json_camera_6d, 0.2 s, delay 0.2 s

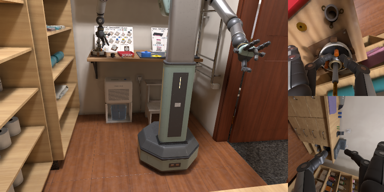R 495 -147 900, -14 62 -77, 14 -76 -63, 44, tips 0 -31 145, 23 102 129, 0 30 147, -23 102 129. L -410 -476 1891, -4 93 36, -34 33 -88, 18, tips 0 19 145, 23 -99 132, 0 -17 146, -23 -102 130. Base. Camera 1220, 4 -93 -37
{"right": {"position": [0.495, -0.147, 0.900], "rotation": [0.981, 0.195, -0.017, 0.141, -0.761, -0.633], "gripper": 0.044, "thumb": [0.000, -0.031, 0.145], "index": [0.023, 0.102, 0.129], "middle": [0.000, 0.030, 0.147], "ring": [-0.023, 0.102, 0.129]}, "left": {"position": [-0.410, -0.476, 1.891], "rotation": [0.940, 0.157, -0.303, -0.339, 0.331, -0.880], "gripper": 0.018, "thumb": [0.000, 0.019, 0.145], "index": [0.023, -0.099, 0.132], "middle": [0.000, -0.017, 0.146], "ring": [-0.023, -0.102, 0.130]}, "base": [0.000, 0.000, 0.000]}

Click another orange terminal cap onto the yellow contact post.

{"right": {"position": [0.495, -0.147, 0.901], "rotation": [0.981, 0.195, -0.017, 0.140, -0.761, -0.634], "gripper": 0.044, "thumb": [0.000, -0.032, 0.145], "index": [0.023, 0.102, 0.130], "middle": [0.000, 0.030, 0.146], "ring": [-0.023, 0.102, 0.130]}, "left": {"position": [-0.411, -0.461, 1.896], "rotation": [0.940, 0.156, -0.304, -0.340, 0.330, -0.881], "gripper": 0.011, "thumb": [0.000, 0.014, 0.145], "index": [0.023, -0.103, 0.129], "middle": [0.000, -0.013, 0.146], "ring": [-0.023, -0.103, 0.130]}, "base": [0.000, 0.000, 0.000]}
